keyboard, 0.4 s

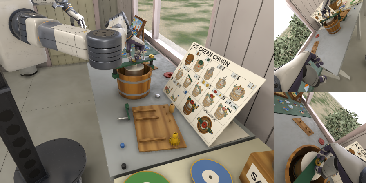R -19 368 912, -1 100 -1, 68 1 74, 26, tips 15 26 124, 24 67 126, 6 67 125, -10 41 58, -21 40 53. L -411 330 1318, 0 100 0, -95 0 30, 35, tips 15 -22 125, 24 -72 126, 6 -71 125, -10 -40 66, -21 -39 60. Base. Camera 1341, 0 53 85, 100 0 0

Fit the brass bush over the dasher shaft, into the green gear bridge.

R> r1 x16 thumb -1 3 -1 index 0 -2 -2 middle 0 -4 -1 L> x1
